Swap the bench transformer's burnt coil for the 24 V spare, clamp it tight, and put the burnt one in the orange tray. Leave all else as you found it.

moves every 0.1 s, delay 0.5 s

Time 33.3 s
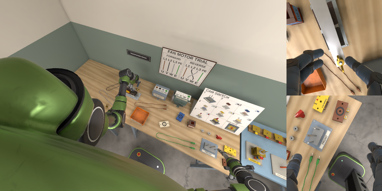C558 R624693249523597512511510401126t500425646i512574647m488574647e528650211 L479704401500600500578500562042t500530646i512471647m488471646e459647304

L498499484t500497500
L501500483t500496499
L508500483500502500500t500495499
L514500484500503500500t500495499
L519499490500504500500
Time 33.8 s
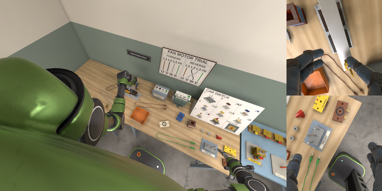C558 R624693248523597512511510401126t500425646i512574647m488574647e528650211 L475705397500600500578500562045t500533646i512471647m488471646e458649299

L522499497500504500500
L521499506500504500500
L518500513500505499500t500503501
L510500519500504499500t500505501
L502500521500504500500t500506502
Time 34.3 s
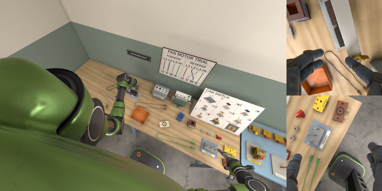C558 R624693248523597512511510401126t500425646i512574647m488574647e528650211 L477705392500600501579500561040t500528645i512471647m488471646e458650294

L493499521500504500500t500507502
L486498517500504500500t500506501
L480498511500504500500
L478498504500504500500t500502500
L479499494500504500500
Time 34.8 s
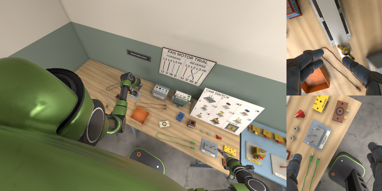C558 R624694249523597512511510401126t500425646i512574647m488574647e528650211 L483705396501600500583499556037t500526645i512471647m488471646e460648301

L482499487501503500500t500498500
L489499482501503500500t500496499
L495499479500504500500t500494499
L505500478499504500500t500493499
L514500478499505500500t500492499
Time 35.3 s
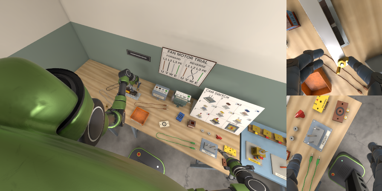C558 R624694249523597512511510401126t500425646i512574647m488574647e528650211 L478705401500600500586500552046t500534646i512471647m488471646e458646305

L520499487500505501500
L522499495499505501500
L521499505499505500500t500501500
L517500513500504500500t500503500
L510500519500504500500t500505501
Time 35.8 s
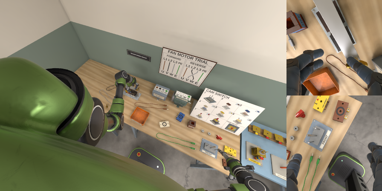C558 R624693248523597512511510401126t500425646i512574647m488574647e528650210 L475705394501600501588499547043t500531646i512471647m488471646e458649298

L504499521500504500500t500506501
L500498516t500507501
L499498509t500506501
hold
hold
